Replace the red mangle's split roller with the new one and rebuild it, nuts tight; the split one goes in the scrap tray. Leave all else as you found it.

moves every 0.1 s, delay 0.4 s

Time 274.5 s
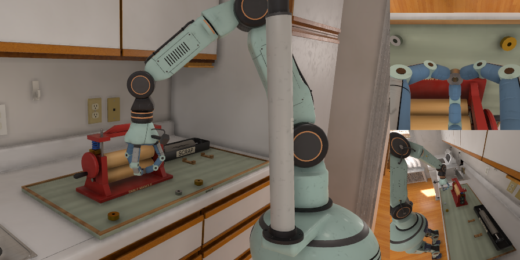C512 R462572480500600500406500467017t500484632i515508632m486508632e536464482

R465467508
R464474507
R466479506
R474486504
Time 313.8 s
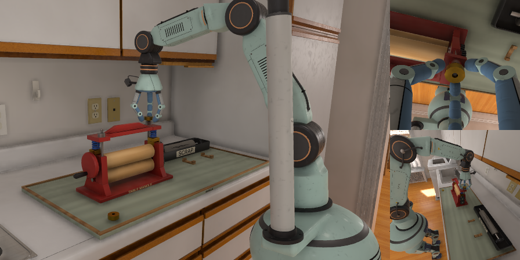C512 R461547541500600500573500569034t500475647i522513646m478513647e534468499

R500500501500445500500
R500500500500444501500
R500500500500444501500
R500500500500445500500
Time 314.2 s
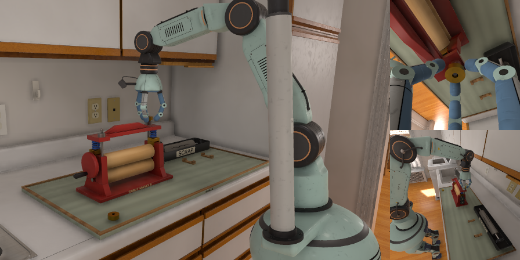C512 R461547541500600500497500600034t500475647i522513646m478513647e534468499

R500500500500445500500
R500500500500445500500
R500500500500444500500
R500500500500444500500
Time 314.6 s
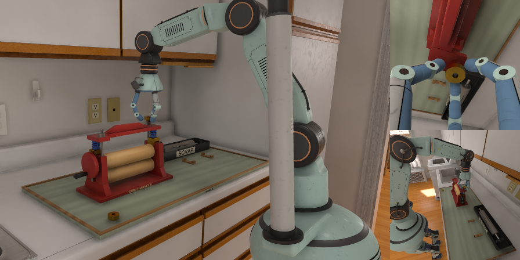C512 R461547541500600500424500565034t500475647i522513646m478513647e534468499

R500500500499444500500
R500500500499444500500
R500500500500444500500
R500500500500444501500
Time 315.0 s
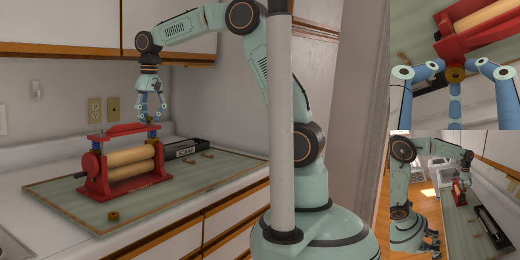C512 R461547541500600500401500488034t500475647i522513646m478513647e534468499

R500500500500445501500
R500500500500445500500
R500500500500444500500
R500500500500445501500t500505500i496498500m505497500
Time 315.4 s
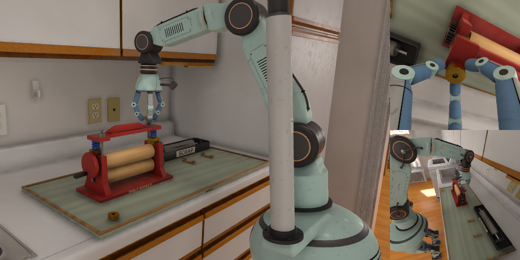C512 R461547541500600500443500417034t500475647i522513646m478513647e534468499

R500500500500444501500
R500500500500448500500t500505500i496497500m505497500
R500500500500467500500t500499500i496497500m501499500
Rt500499500i499499500m501500499
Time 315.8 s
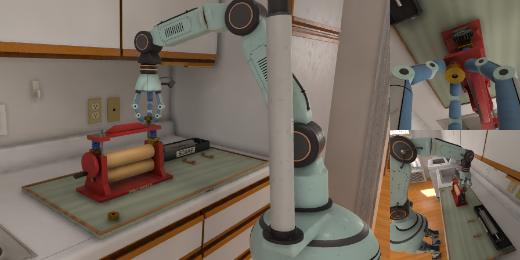C512 R461547541500600500522500403034t500475647i521513646m478513647e534468499

R500500500500498500500t500506498i494496497m508496496
Rt500510496i490494495m513493494
Rt500508497i492495496m511494496
R500499500500504500500t500509496i489493494m512493494
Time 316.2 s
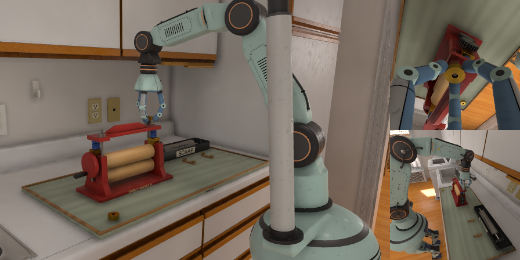C512 R461547541500600500573500432027t500479647i518511647m481510648e534468499

R500499500500524500500t500509496i488492493m513492493
R500500500500544500500i488492494
R500500501500554500500i488493494m512491494
R500499501500556500500t500511495i486492493m513490493
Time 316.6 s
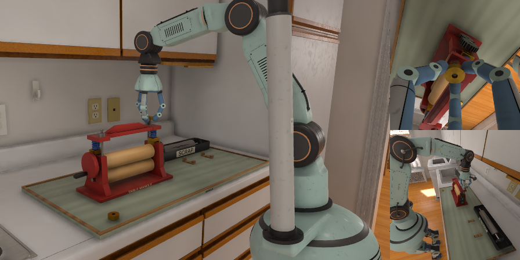C512 R461547541500600500574500433024t500480646i517511646m483510646e534468499

R500499501500555499500t500512495i485491492m515489492
R500499500500556499500t500514494i483490490m517488490
R500499500501556499500
R501499500501556500500
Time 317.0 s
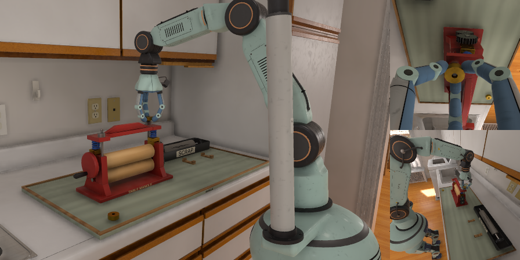C512 R461547541500600500518500402023t500480646i517510646m484510646e534468499

R501499500500556500500
R501499501500556500500
R501499501500556499500
R501499500500556499500
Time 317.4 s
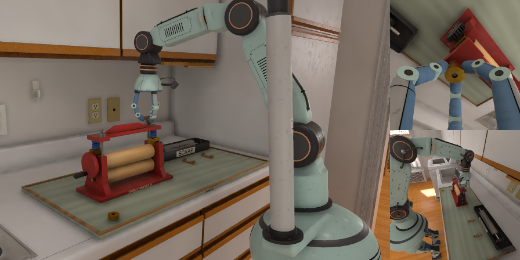C512 R460548541500600500439500421023t500480646i516510646m484510646e534468499

R501499500500556500500
R501499500500556500500
R501499500500556500500
R501499500500556500500
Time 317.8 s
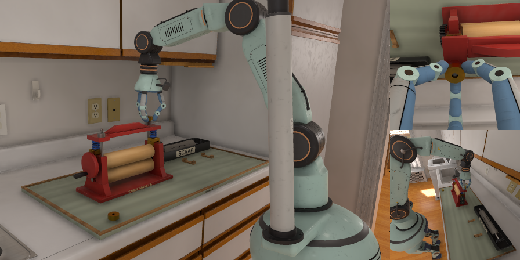C512 R461548541500600500402500481023t500481646i516510646m484511646e534468499

R501499500500556500500i483491491m516487490
R500499500500556499500
R500499500500557499500
R501499500500556500500
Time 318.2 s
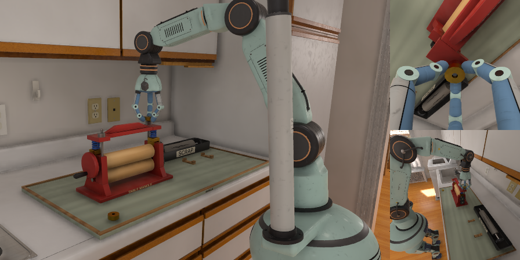C512 R461548541500600500427500568023t500481646i516510646m484510646e534468499

R501499499500556500500
R500499499501555500500
R500499500501556500500
R500499500500556500500
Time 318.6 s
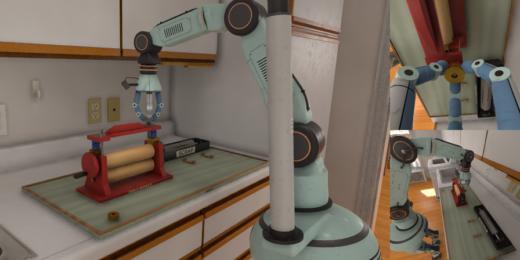C512 R461548541500600500502500600023t500480646i516510646m484510646e534468499

R500499500500556500500
R500499500500556499500t500510495i488493494m512490493
R500499500500555499500t500504498i496497498m504497498
R500500500500552500500t500499500i501501500m499501500
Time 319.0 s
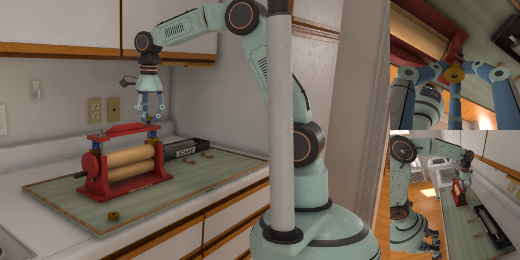C512 R461548541500600500575500566023t500480646i516510646m483510646e534468499

R500500500501533500500t500497500i503502500m498501500
Rt500496500i503502500m497501500
R500500500500502500500
Rm498501500
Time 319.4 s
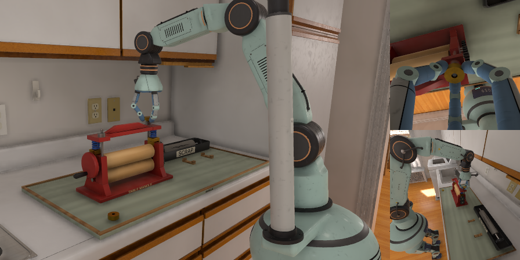C512 R461548541500600500599500489024t500480646i516511646m483510647e534468499

Rt500499500i501500500m498501500
R500500500500496500500i502500500
R500500500500476500500
R500500500500456500500
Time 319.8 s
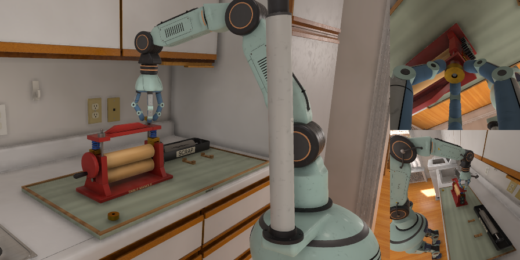C512 R461548541500600500595500470031t500476646i520513646m480512647e534468499

R500500500500447500500
R500500500500444500500
R500500500499444500500
R500500500499445500500
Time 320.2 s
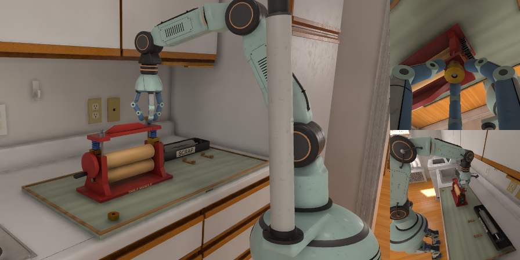C512 R461548541500600500600500493034t500475646i521513646m478513647e534468499

R500500500500444501500
R500500500500444501500
R500500500500444500500
R500500500500444500500
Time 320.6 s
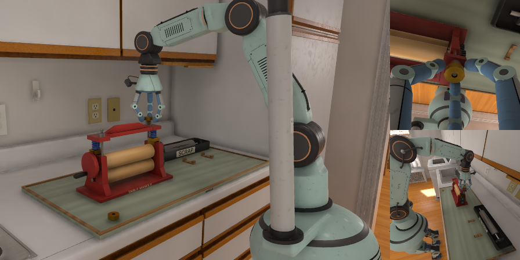C512 R461548541500600500573500569034t500475646i522513646m478513647e534468499

R500500500499445500500
R500500500499444500500
R500500500500445501500
R500500500500444501500
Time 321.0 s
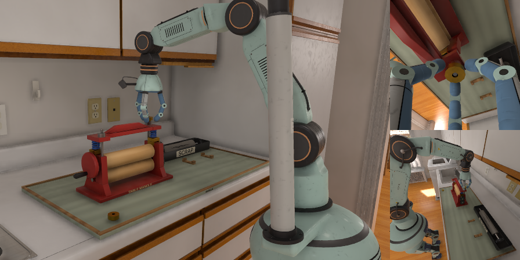C512 R461548541500600500498500600034t500475646i522513646m478513647e534468499

R500500500500444500500
R499500500500444500500
R499500500500445500500
R500500500500444500500
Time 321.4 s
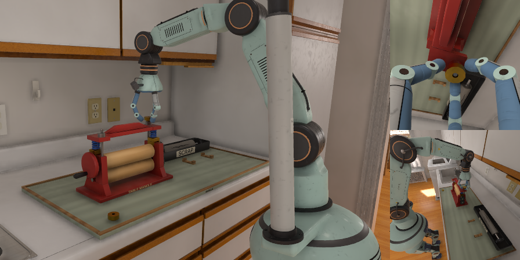C512 R461548541500600500424500565034t500475646i522513646m478513647e534468499

R501500500500444500500
R500500500500445500500
R500500500499444500500
R500500500499444500500
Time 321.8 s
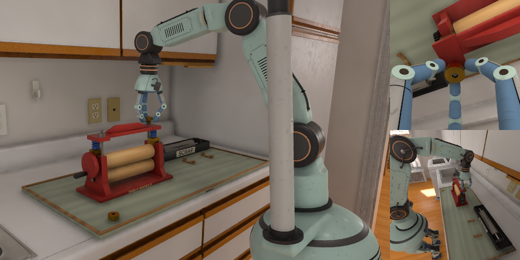C512 R461548541500600500401500487034t500475646i522513646m478513647e534468499

R500500500500445501500
R500500500500444501500
R500500500500444500500
R500500500500444500500t500505500i496498500m505497500
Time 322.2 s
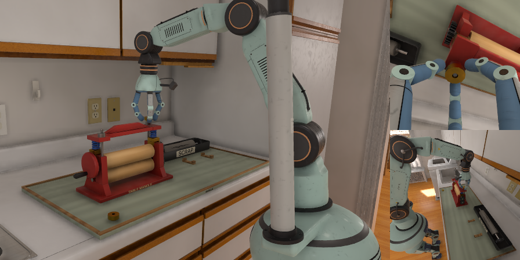C512 R461548541500600500443500418034t500475646i522513646m478513647e534468499

R500500500500444501500
R500500500500448501500
R500500500500468500500t500505500i496498500m501499499
R500500500500488500500t500504498i495496498m506497497
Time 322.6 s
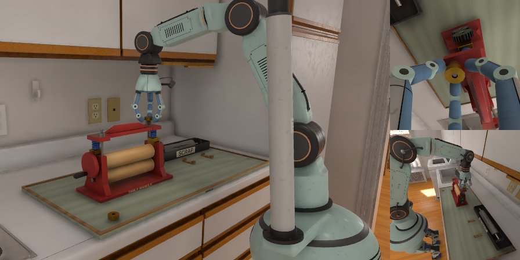C512 R461548541500600500523500403034t500475646i521513646m478513647e534468499

Rt500512494i486491492m517491491
Rt500518490i479487486m524487485
R500499499500504500500t500514493i483490490m520490489
R500499500500522500500m519490490
